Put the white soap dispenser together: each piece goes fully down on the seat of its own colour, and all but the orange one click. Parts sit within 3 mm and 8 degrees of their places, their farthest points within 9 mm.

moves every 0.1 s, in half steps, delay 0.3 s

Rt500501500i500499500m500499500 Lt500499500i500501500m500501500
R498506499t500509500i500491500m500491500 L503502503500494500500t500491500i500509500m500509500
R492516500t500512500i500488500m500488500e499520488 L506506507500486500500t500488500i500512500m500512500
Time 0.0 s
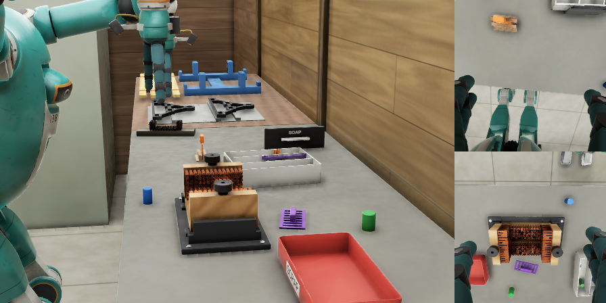C515 R465546552500600501481500598126t500425646i512574647m488574647e395496525 L459561651500600501518501402126t500575645i512426647m488426647e432513719

R488524503t500511499i500489499m500489499e493512489 L508508508500482500500t500489500i500511500m500511500
R486530504t500508499i500490499m500490499e483492498 L509508510500482500500t500492500i500511500m500511500
R484536502t500506500i500489500m500489500e477474506 L509508512501480502500t500494500i500511500m500511500
R480542503t500506500i500488500m500488500e476468511 L509510512502478501500t500494500i500511500m500511500
R472556504502498499500t500506500i500488500m500488500 L512508513502474499500t500494500i500511500m500511500
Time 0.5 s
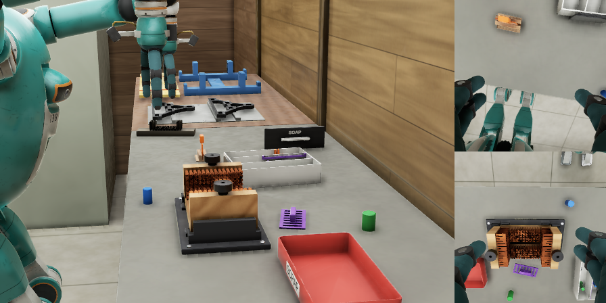C515 R463550553500600501481499598105t500438646i512560647m488560647e395499524 L461562652500600501528501404106t500562646i512439647m488439647e431514720

R462578506t500507500i500488500m500488500 L514516515500468500500t500493500i500511500m500511500
R461582511502500501500t500508500i500488500m500488500 L515516519501466502500t500492500i500511500m500511500
R465578518502500501500t500509500i500488500m500488500 L515518519501466502500t500492500i500511500m500511500
R477560523t500509500i500488500m500488500 L517520518501464502500t500491500i500512500m500512500
R489540530502498499500t500509500i500488500m500488500 L517520518502464499500t500491500i500512500m500512500
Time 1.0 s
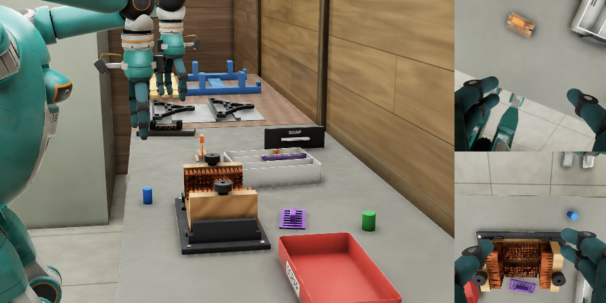C515 R456564554500600501480499598081t500446646i512545647m488545647e388491526 L464565656499600502549502413083t500554646i512454647m488454647e432515722

R500534546t500509500i500495500m500495500 L517518518502466499500t500491500i500512500m500512500
R504540561502498501500t500511500i500495500m500495500 L515518519501466502500t500489500i500512500m500512500
R509548570t500512500i500497500m500497500 L515520519501464502500t500488500i500506500m500506500
R508554575t500505500i500499500m500499500e564646470 L517522518501464502500t500487499i500504499m500504499
R508554568502500499500t500508498i500492498m500492498e561630489 L517522518501466502500t500494499
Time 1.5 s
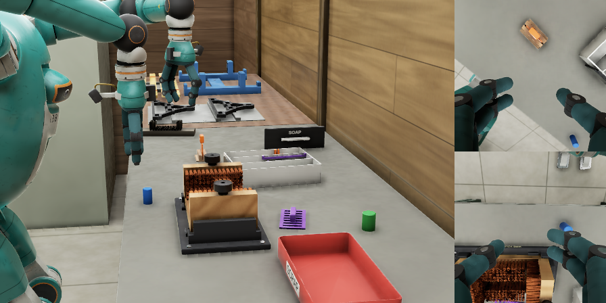C515 R451580564500600503479497598049t500461646i512528647m488528647e390494525 L468571661498600502577503436049t500539646i512473647m488473647e432517724

R508548558t500504500i500499500m500499500 L515522519500466500500t500492498i500508498m500508498
R503536541t500508498i500495499m500495499 L515522519500466500500t500497500i500501500m500501500
R500522523501498502500t500516495i500489497m500489497 L515522519501466502500t500496501
R500512508t500500501i500502501m500502501 L515526519501464502500t500494498i500503499m500503499
R501504502 L517526518501464502500t500485494i500511496m500511496
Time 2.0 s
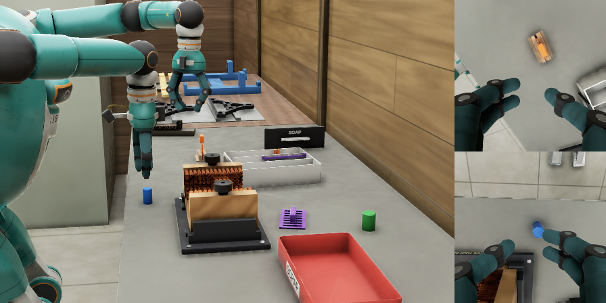C515 R453592580499600505478495598033t500473645i512522646m488522646e406526520 L472576666496600501592504462029t500526645i512480646m488480646e432521726

Rt500492503 L517526518501466502500t500500501i500498501m500498501
L515528517500468500500
L512524513500472500500t500507503
L509516510500480500500
L504508505500490500500i500499500m500499500
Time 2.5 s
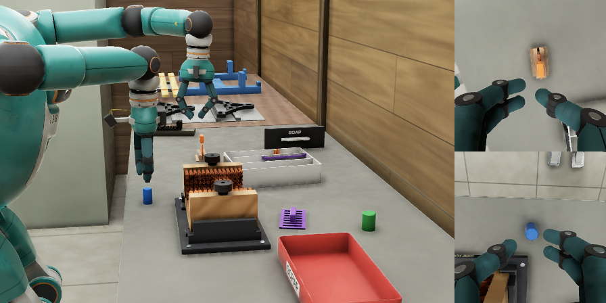C515 R453595583498600505478495597032t500475646i512524647m488524647e409531521 L477584671494600500600506497015t500517644i512484645m488484645e432524728

hold
L500500500
hold
R500502500
R501508502
R501518502
R501524502499500498500
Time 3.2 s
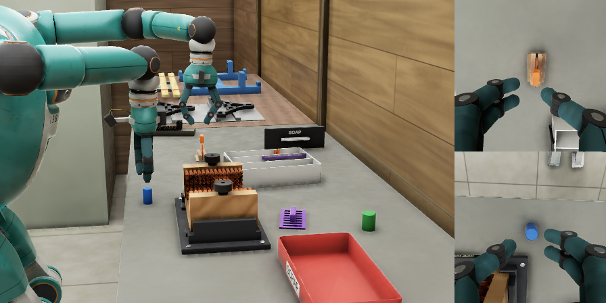C515 R453595583498600505478495597033t500474646i512524647m488524647e409531521 L479587673494600499599506510025t500521645i512480647m488480647e431526729

R501526502
R499526502
R499526502t500504500i500495500m500495500
R500522500t500505500i500494500m500494500
R502518499t500505500i500494500m500494500
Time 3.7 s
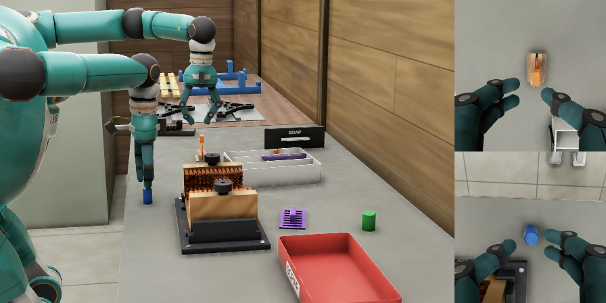C515 R453600584499600505477495597033t500474646i512524647m488524647e409534521 L479587673494600499599506510025t500521645i512480647m488480647e431526729

Rt500505500i500494500m500494500
Rt500505500i500494500m500494500
R500500500t500505500i500494500m500494500
Rt500505500i500494500m500494500
Rt500501500i500494500m500497500
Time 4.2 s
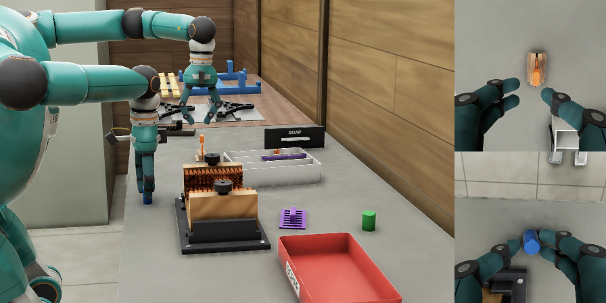C515 R453605584499600505477495597021t500480646i512518647m488518647e410537521 L479587673494600499599506510025t500521645i512480647m488480647e431526729

R500498500t500506498i500495498m500495498
R500490500t500519491i500486493m500486493
R500480500t500530483i500478488m500477488
R500460500t500532481i500476487m500476487
R500440500m500476488
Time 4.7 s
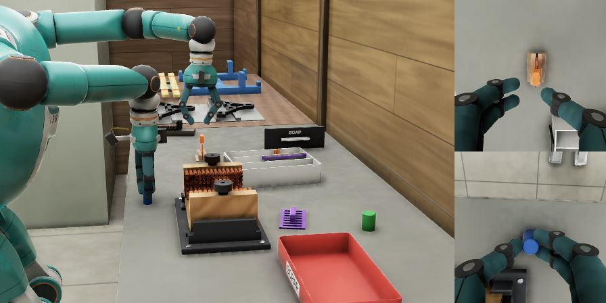C515 R453605584499600505477495597012t500483646i512512648m488513647e410537521 L479587673494600499599506510025t500521645i512480647m488480647e431526729

R500422500i500476487
R498410501t500529483
R498406501
R498410501
R500420500
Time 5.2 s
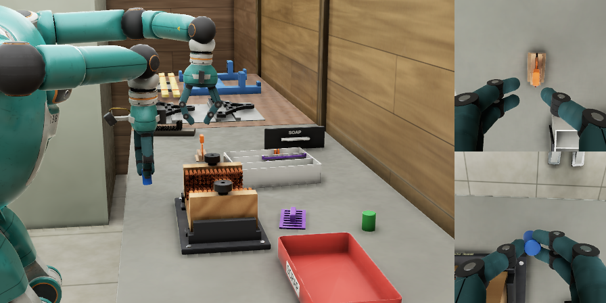C515 R453592584499600505478495597007t500487644i512511646m488511646e409530521 L479587673494600499599506510025t500521645i512480647m488480647e431526729

R500432500
R500452500
R500472500
R500488500
hold
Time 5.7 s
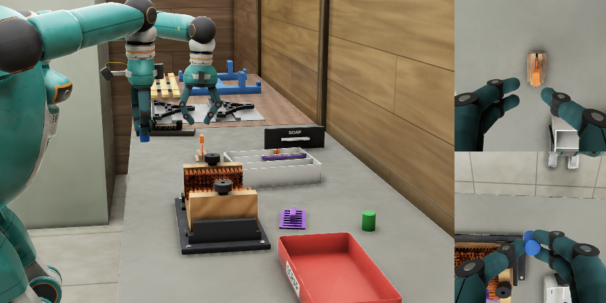C515 R453569584499600505477495597007t500487644i512511646m488511646e409521522 L479587673494600499599506510025t500521645i512480647m488480647e431526729

hold
R500500500502500499500 L505510503500498500500
L508522506
L507530504501498502500
L507530502
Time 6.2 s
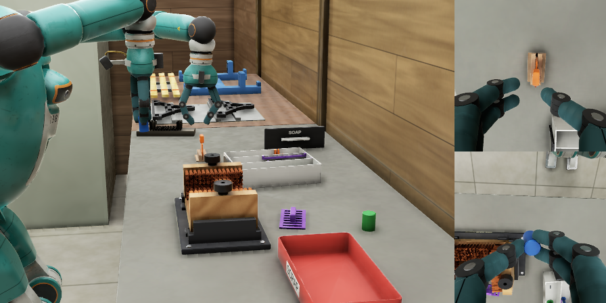C515 R453565584499600505477495597007t500487644i512511646m488511646e409520522 L479587673494600499599506510025t500521645i512480647m488480647e431526729

L504530501500498500500
L502528501t500496500i500504500m500504500
L500526500t500495500i500505500m500505500
L500522500t500495500i500505500m500505500
L500514500t500495500i500505500m500505500
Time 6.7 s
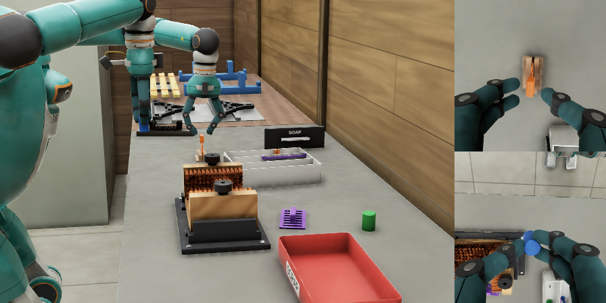C515 R453565584499600505477495597007t500487644i512511646m488511646e409520522 L480595674493600499599507512025t500521645i512480647m488480647e432530728

Lt500495500i500505500m500505500
Lt500495500i500505500m500505500
Lt500495500i500505500m500505500
Lt500495498i500505498m500505498
L500498500t500483491i500514494m500514494
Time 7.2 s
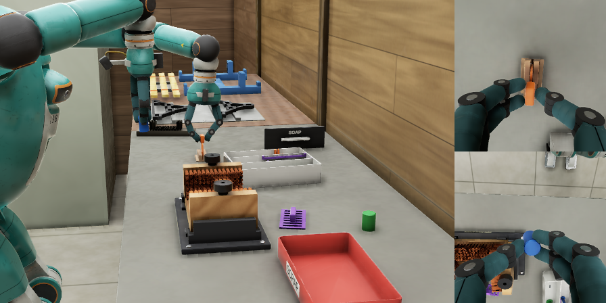C515 R453565584499600505477495597007t500487644i512511646m488511646e409520522 L480599674493600499599507512010t500514646i512487647m488487647e432533728

L500490500t500472482i500522488m500522488
L500478500t500469480i500524487m500524487
R500500500 L500458500i500525487m500525487
L500442500
L499434498t500471482
L499438498
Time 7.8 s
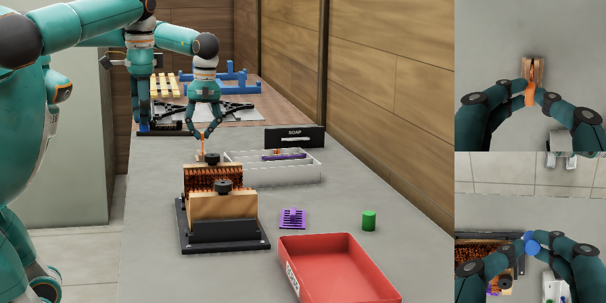C515 R453565584499600505477495597007t500487644i512511646m488511646e409520522 L480596674493600499599507512005t500511644i512489646m488489646e432531728

L500452500
L501470502
L500488500
hold
L500500500
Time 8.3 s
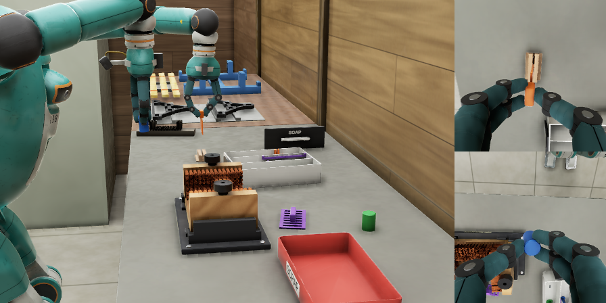C515 R453565584499600505477495597007t500487644i512511646m488511646e409520522 L480581674494600499599506512005t500511644i512489646m488489646e432523728

hold
Ri500475486
B504497499
B510491498
B517485497
B524480496
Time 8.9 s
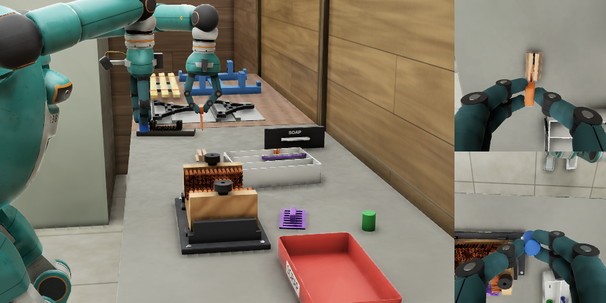C515 R453565584499600505477495597007t500487644i512511646m488511646e409520522 L480579674493600499599507512005t500511644i512489646m488489646e431522728

L503502497 B530475495
B535470494
B538467493
B540466492
B541465492
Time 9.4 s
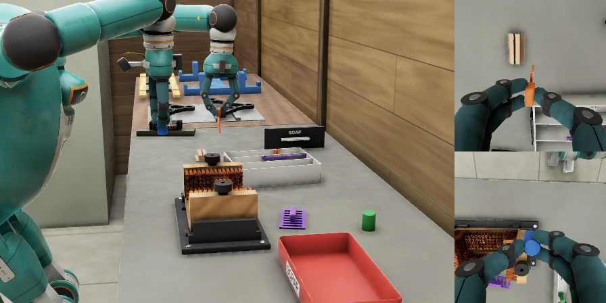C515 R466565575500600505479495598007t500487644i512511646m488511646e419520514 L494579665494600499599506511005t500511644i512489646m488489646e444522720

B541465493
B539467493
B536469493
B532472494
B527477495
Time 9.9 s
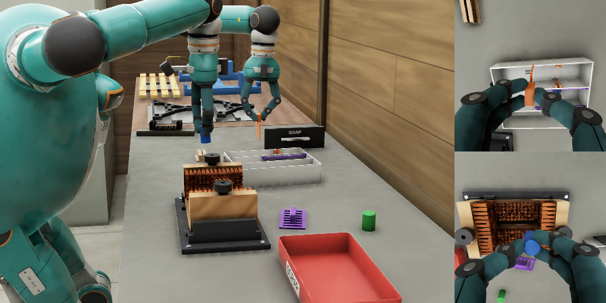C515 R489565556500600505482495598007t500487644i512511646m488511646e440520498 L520579645493600500599507508005t500511644i512489646m488489646e471522703

B520483496
B514488497
B507494499
hold
hold
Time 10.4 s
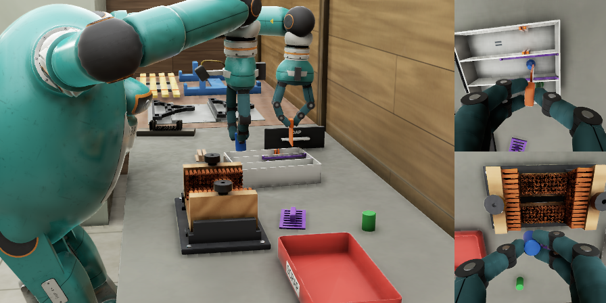C515 R505566543499600506484494598007t500487644i512511646m488511646e455520485 L538579632493600500600507506005t500511644i512489646m488489646e491522689

hold
hold
hold
hold
hold
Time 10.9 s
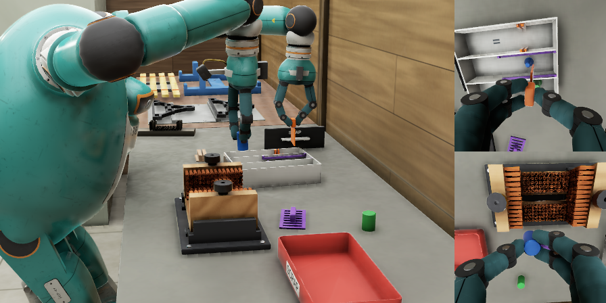C515 R505565543500600505484495599007t500487644i512511646m488511646e457520484 L538579631493600500600507506005t500511644i512489646m488489646e493522688

R499500496500490500500 L499496511
R499502490500480500500 L501492523498498501500
R497502486500470500500 L504484543497496499500
R497502484500464500500 L507480563496494499500
R498502482500464500500 L506478580494492500500
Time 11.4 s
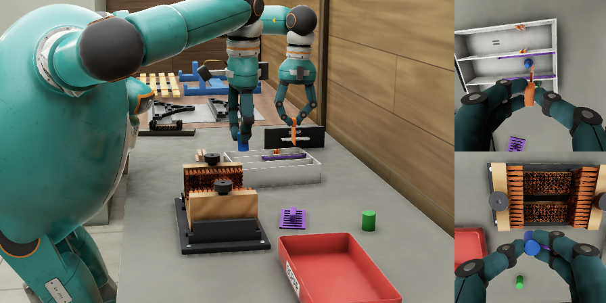C515 R505566542499600505479495598007t500487644i512511646m488511646e457520484 L538579632493600500600507506005t500511644i512489646m488489646e493522688

R498502482500464500500 L508478592493492498500
R496502482500462500500 L508478597495492498500
R496504482500462500500 L509482599496492499500
R498504482500462500500 L510488598494492500500
R498502482498462501500 L510494596493492498500
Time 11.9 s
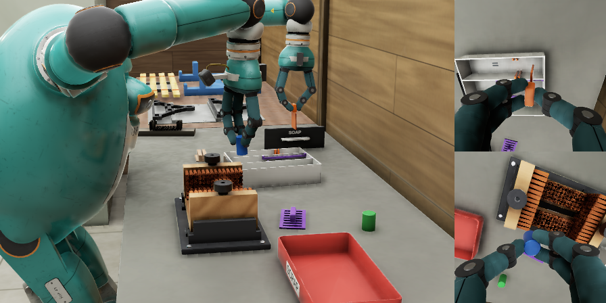C515 R504566537498600505448494585007t500487644i512511646m488511646e452516483 L540573653495600494599506512005t500511644i512489646m488489646e488520704

R496502482498462501500 L507500588495492498500
R496502482500464500500 L506502574497492497500
R498502482500464500500 L505504551497494499500
R498504482500462500500 L504506530
R498504482500462500500 L503504514
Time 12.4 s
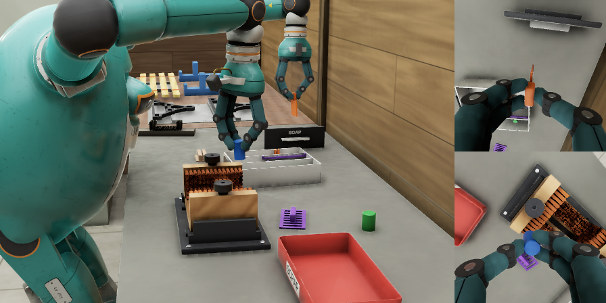C515 R503567532496600503421495561007t500487644i512511646m488511646e448511483 L542571678497599489598505519005t500511644i512489646m488489646e480520720

R496502482500462500500
R496502482500462500500
R496502482500462500500 Lt500471483i500526486m500525486
R498502482500462500500
R498502482500464500500
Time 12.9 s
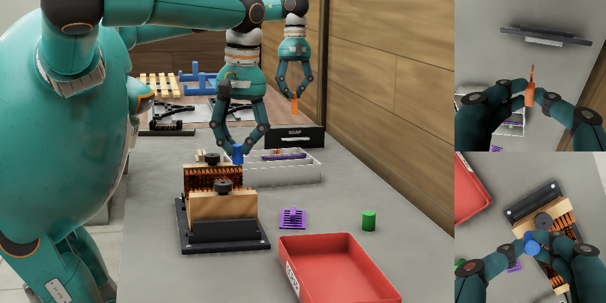C515 R502568527495600502405495530007t500487644i512511646m488511646e444502485 L543572684497599488598505521005t500511644i512489646m488489646e477521724

R498502482500464500500
R496502482500462500500
R496504482500462500500
R496502482500462500500
R496502482500462500500
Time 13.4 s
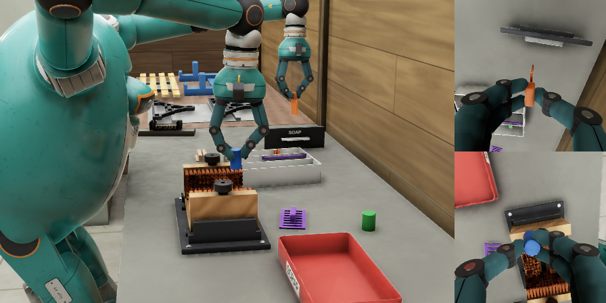C515 R502569522495600500400495495007t500487644i512511646m488511646e440497487 L543572684497599488598505521005t500511645i512489646m488489646e477521724

R496502482500462500500
R496502482500462500500
R498502482500464500500
R499502484500464500500
R497502484500464500500
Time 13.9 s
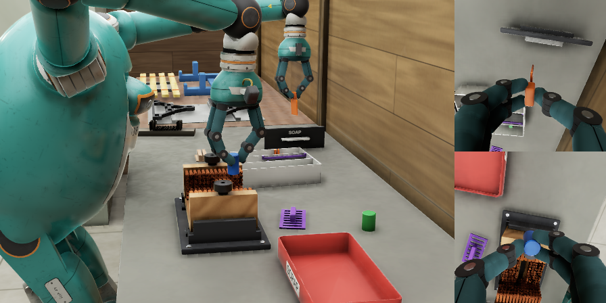C515 R501569517495600499409495460007t500487644i512511646m488511646e437493488 L543572684498599488598505521005t500511645i512489646m488489646e477521724

R499498490498470501500
R501496502498478501500
R506496523500476500500
R512498542500470500500
R514500552500466500500
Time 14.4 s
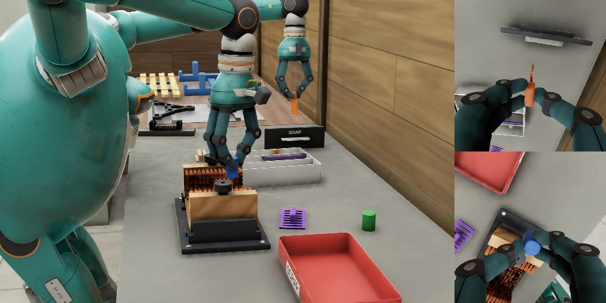C515 R500569514496600497426495434007t500487644i512511646m488511646e435492489 L543572684498599488598505521005t500511645i512489646m488489646e477521724

R516500558500464500500i500474485
R516500560500464500500
R518502559500464500500
R518504559501464502500
R516504560501462502500e571570516
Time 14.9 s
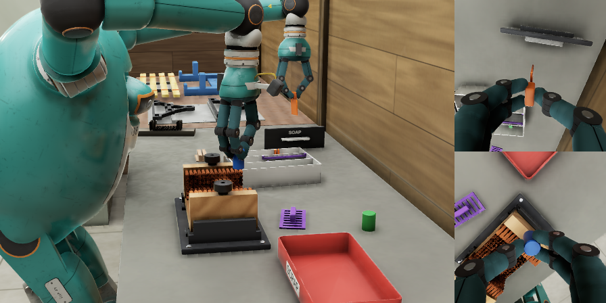C515 R504569526498600496449495414007t500487644i512510646m488511646e444503484 L543572684498599488598505521005t500511645i512489646m488489646e477521724

R515504561500462500500e566544526
R514506561500462500500e558526527
R516510560500464500500e555512530
R518506559500464500500e551500531
R516508560502462499500e550506536
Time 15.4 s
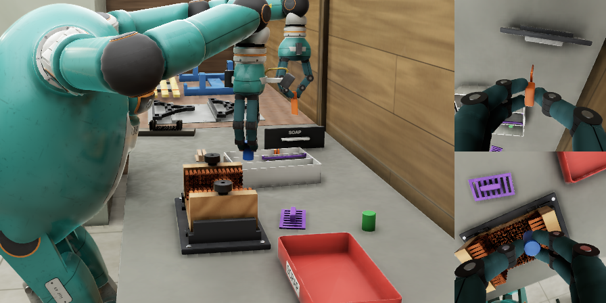C515 R508570543499600495482495402007t500487644i512510646m488511646e464526486 L543572684497599488598505521005t500511645i512489646m488489646e477521724

R516508558502462499500e546504535
R516510558500464500500e544498536
R515508556500466500500
R510504535502478499500
hold
